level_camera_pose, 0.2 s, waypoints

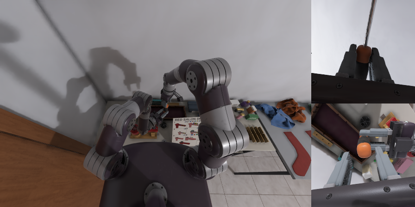R 77 604 410, 0 100 0, -59 0 -80, 46. L 74 713 409, 73 7 68, -68 -1 73, 27. Base. Head 0 56. Camera 1730, 0 83 56, 100 0 0
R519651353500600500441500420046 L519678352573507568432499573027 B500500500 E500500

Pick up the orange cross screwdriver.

R519656352500600500440500420046 L519678352573507568432499573016
